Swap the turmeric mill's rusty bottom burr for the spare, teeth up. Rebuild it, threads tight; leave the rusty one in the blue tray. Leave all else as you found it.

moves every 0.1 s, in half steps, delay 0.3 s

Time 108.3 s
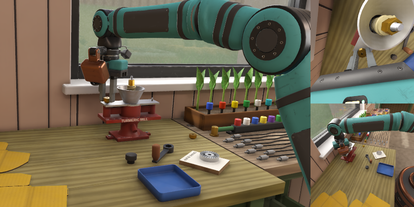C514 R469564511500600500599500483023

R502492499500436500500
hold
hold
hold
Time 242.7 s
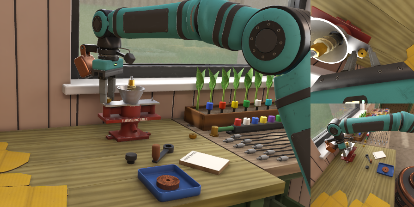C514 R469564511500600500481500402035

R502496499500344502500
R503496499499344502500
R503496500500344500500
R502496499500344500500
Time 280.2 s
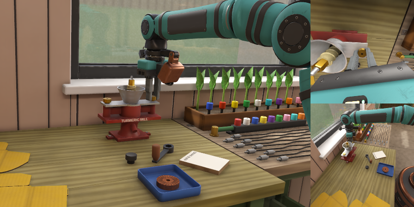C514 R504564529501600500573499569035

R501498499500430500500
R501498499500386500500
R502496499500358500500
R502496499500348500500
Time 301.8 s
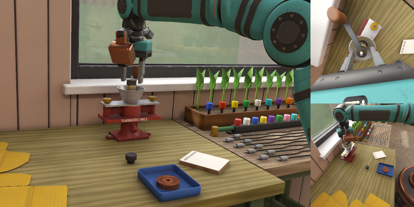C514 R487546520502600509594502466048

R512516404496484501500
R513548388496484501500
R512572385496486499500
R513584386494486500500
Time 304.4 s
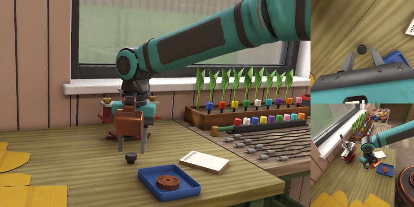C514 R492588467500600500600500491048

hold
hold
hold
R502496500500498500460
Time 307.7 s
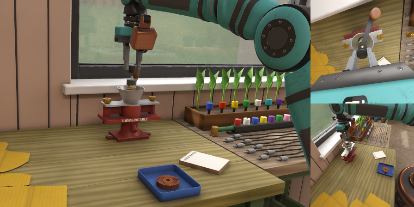C514 R487539520500600500591500542029

hold
R503504499
R503512499
R503516497
R503516497
R503514497
R503514499500506500500
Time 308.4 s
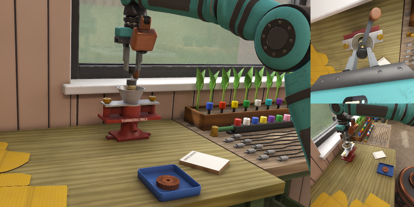C514 R487541520500600500591500542029

R503508499500546500500
R503504499500592500500
R503500499500630500500
R502500499500648500500
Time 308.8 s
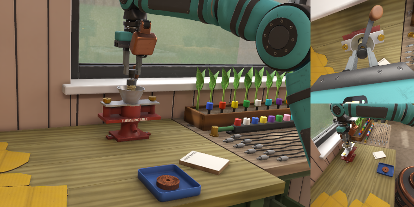C514 R487544520500600500591500540029

R502500498500654500500
R502500500500656500500
R502500499500656500500
R502500499500656500500
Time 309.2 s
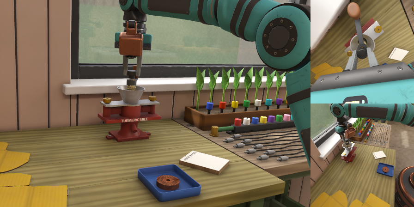C514 R487544520500600500597500477029

R501500499500656500500
R503500499500656500500
R503500499500656500500
R502500498500656500500
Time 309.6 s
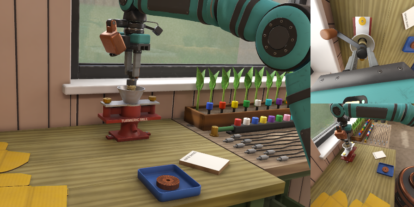C514 R487544520500600500548500412029

R502500500500656500500
R504500499500656500500
R504500498500658500500
R503500500500658500500
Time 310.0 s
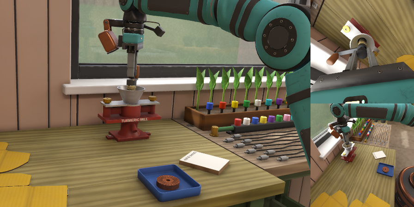C514 R487544520500600500467500405029

R503500500500658500500
R503500499500656500500
R502500499500656500500
R502500498500656500500
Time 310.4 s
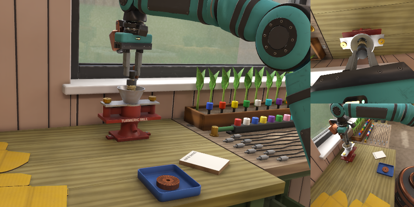C514 R487544521500600500408500461029

R504500498500656500500
R504500499500656500500
R503500498500656500500
R503500497500656500500
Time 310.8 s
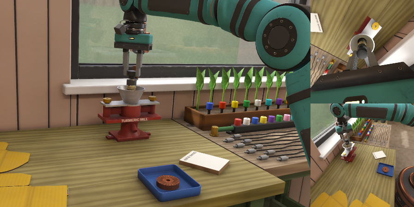C514 R487544521500600500410500543029

R503500500500656500500
R503500499500656500500
R502500498500658500500
R502500498500650500500
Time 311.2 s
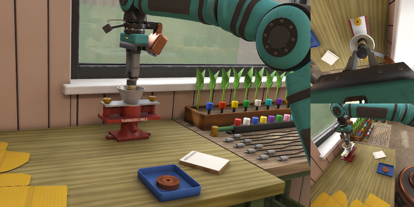C514 R487544520500600500471500596029

R502500500500610500500
R502500499500564500500
hold
hold
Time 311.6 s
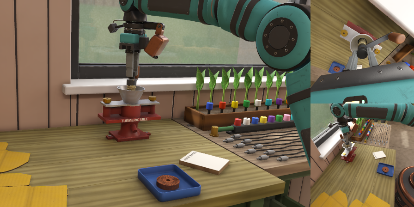C514 R487544520500600500551500586029

hold
hold
R503500500500500500512
hold
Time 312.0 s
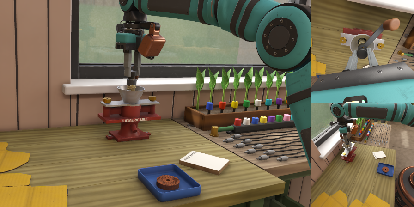C514 R487544520500600500566500575029

hold
R503496497
R503494497500476500500
R503496497500432500500
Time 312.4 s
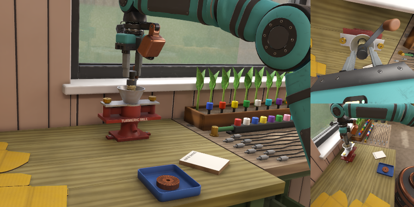C514 R487545521500600500566500575041

R503496497500390500500
R503496498500364500500
R502496499501354502500
R502496499501350502500
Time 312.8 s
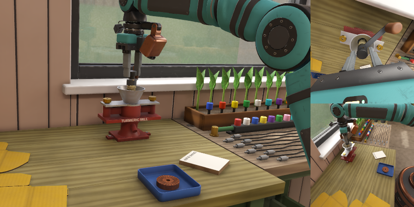C514 R487544520500600500544500590041

R502496500500350502500
R502496498500350500500
R503496499500350500500
R504496498500350500500
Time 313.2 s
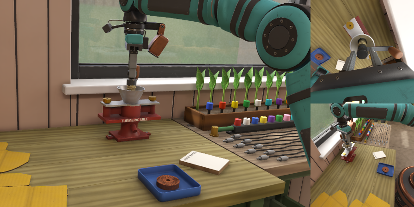C514 R487544521500600500468500595041

R503496497501348501500
R503496498501348502500
R502496499501348502500
R502498500500350500500
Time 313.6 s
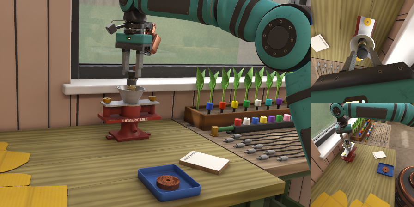C514 R487544520500600500409500542041

R502498500500350500500
R502498498500350500500
R503496499499350502500
R504496498499350502500
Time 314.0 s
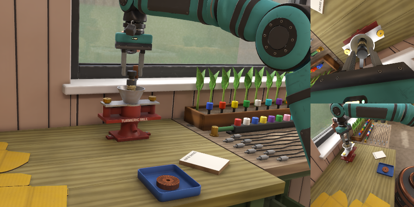C514 R487544520500600500407500463041

R504496499500350500500
R503496498501350502500
R502496499501350502500
R502496500500350502500
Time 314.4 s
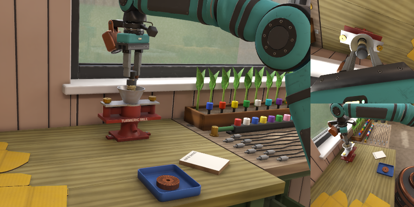C514 R487544520500600500462500407041

R502496500500350500500
R502496498500350500500
R503496499500348500500
R503496500500348500500
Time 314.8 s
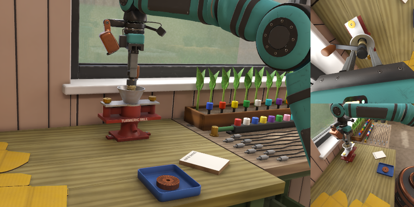C514 R487544521500600500540500409041

R503496500500348500500
R502496499500350500500
R501498497500374500500
R502498498500418500500
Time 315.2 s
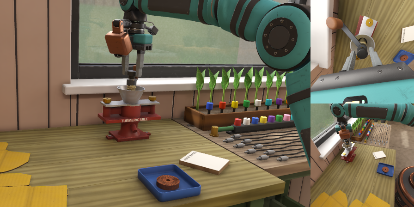C514 R487544521500600500594500467041

hold
R504496499500486500500
hold
hold
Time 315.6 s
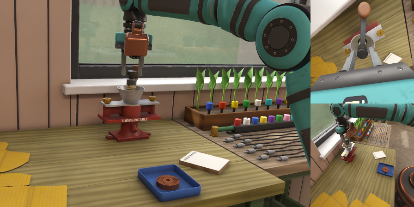C514 R487544520500600500598500521041

hold
R502498499500500500460
hold
hold
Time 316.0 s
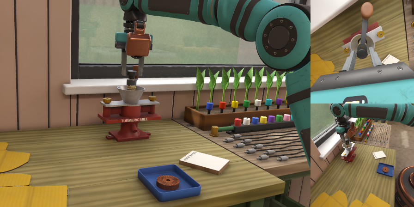C514 R487544520500600500597500523041

hold
R502498499500508500500
R502498499500546500500
R502498498500590500500
R502498498500626500500
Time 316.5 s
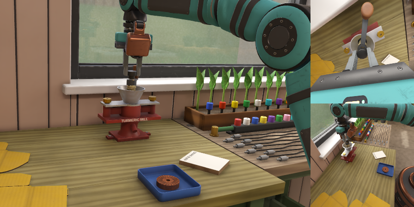C514 R487544520500600500598500522029

R502498498500642500500
R502498500500648500500
R502498499500650500500
R503498498500650500500
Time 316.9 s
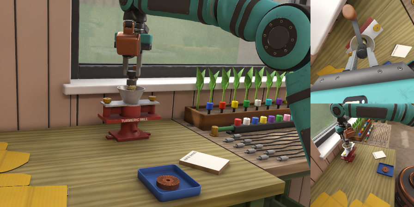C514 R487544520500600500595500468029

R501498499500650500500
R503498500500650500500
R503498499500650500500
R502498499500650500500
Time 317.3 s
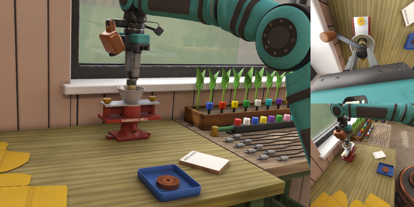C514 R487544520500600500543500410029

R502498498500650500500
R502498500500652500500
R502498499500652500500
R502498499500652500500
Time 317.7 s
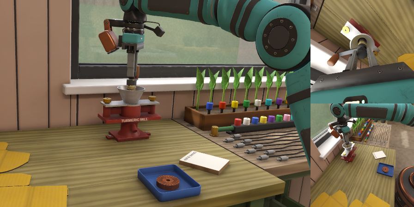C514 R487544520500600500465500406029

R501498499500650500500
R503498499500650500500
R503498499500650500500
R502498498500650500500
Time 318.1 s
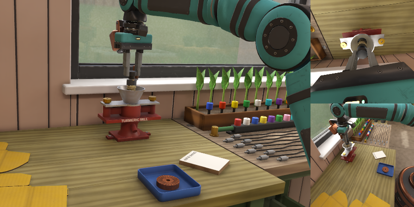C514 R487544520500600500408500461029

R502498498500650500500
R502498500500650500500
R502498499500650500500
R502498499500652500500
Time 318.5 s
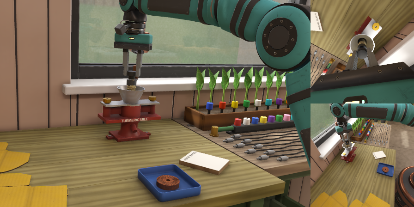C514 R487544520500600500408500540029

R503498500500652500500
R503498499500652500500
R503498499500650500500
R502498498500650500500
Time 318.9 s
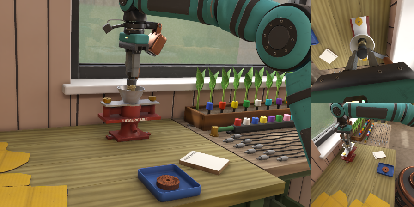C514 R487544520500600500465500594029

R502498498500642500500
R502498499500606500500
R504498498500562500500
hold
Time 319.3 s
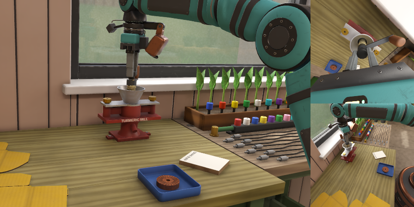C514 R487544520500600500543500590029

hold
hold
hold
R502498499500500500512
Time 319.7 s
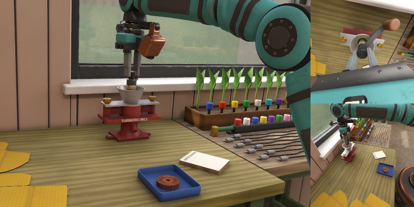C514 R487544520500600500566500575029

hold
hold
hold
R504496499500476500500
R504496499500432500500
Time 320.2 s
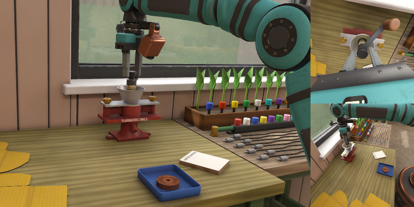C514 R487544520500600500566500575041

R504496499500390500500
R502496499500364500500
R502496499501354502500
R501498498501350502500
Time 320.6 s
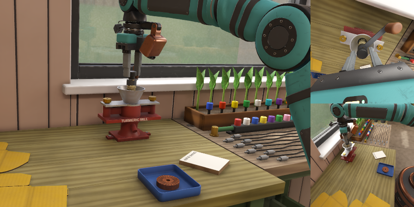C514 R487544520500600500545500590041

R502498498500350502500
R502496498500350500500
R503496499500350500500
R503496499500350500500
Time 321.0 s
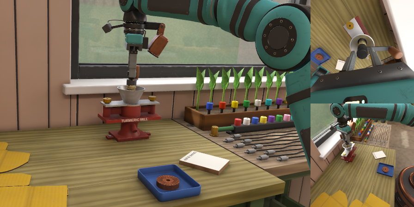C514 R487544520500600500468500595041

R504498498501350501500
R503496498501350502500
R504496498501350502500
R501496498500348500500
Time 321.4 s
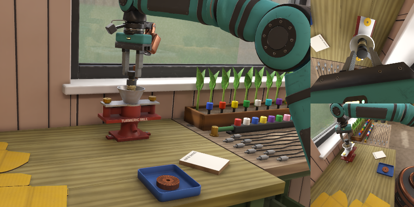C514 R487544520500600500409500542041

R502498500500348500500
R502498498500350500500
R503496499499350502500
R504496498499350502500
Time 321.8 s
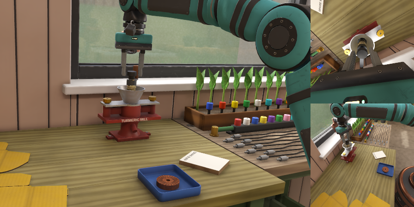C514 R487544520500600500407500464041

R504496499500350500500
R503498498500350500500
R502498499500350500500
R502496500500350502500
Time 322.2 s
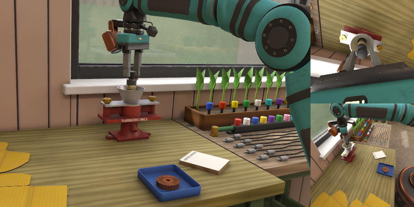C514 R487544520500600500462500408041

R502496500500350502500
R502496498500348502500
R503496499500348500500
R503498500500348500500
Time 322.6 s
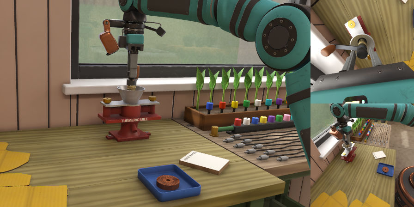C514 R487544520500600500540500408041

R503498500500350500500
R503498498500350500500
R503496497500374500500
R502496498500416500500
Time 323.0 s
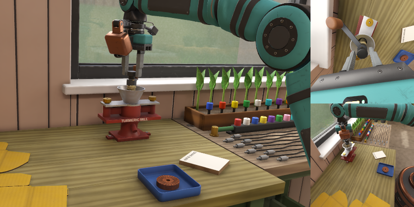C514 R487544521500600500594500466041

R502496498
hold
hold
hold
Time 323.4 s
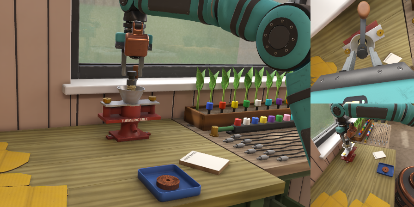C514 R487544520500600500598500521041

R502498498500500500460
hold
hold
hold
R502498498500508500500
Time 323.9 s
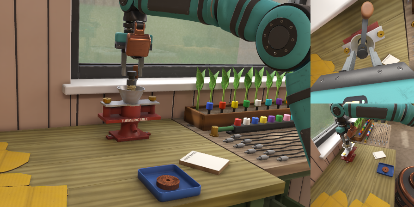C514 R487544520500600500597500522031

R502498498500546500500
R502498498500590500500
R502498498500626500500
R502498498500642500500
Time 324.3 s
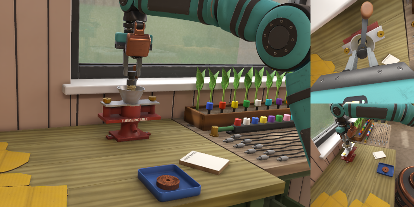C514 R487544520500600500598500518029

R502498500500648500500
R502498499500650500500
R502498499500650500500
R501498499500650500500
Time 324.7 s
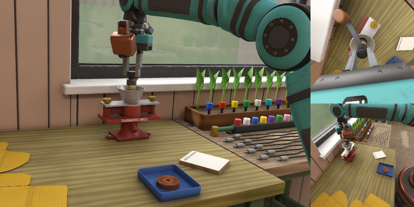C514 R487544520500600500587500450029

R503498500500650500500
R503498499500650500500
R502498499500650500500
R502498498500650500500
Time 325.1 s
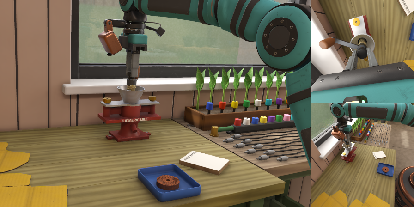C514 R487544520500600500524500403029

R502498498498652500500
R504498499498652501500
R503498498500652500500
R503498497500650500500
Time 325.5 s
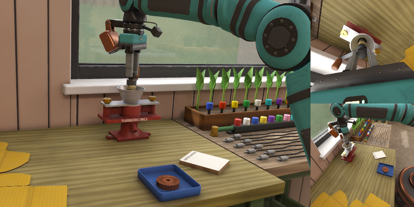C514 R487544520500600500447500415029

R501498498500650500500
R503498499500650500500
R502498498500650500500
R502498498500650500500
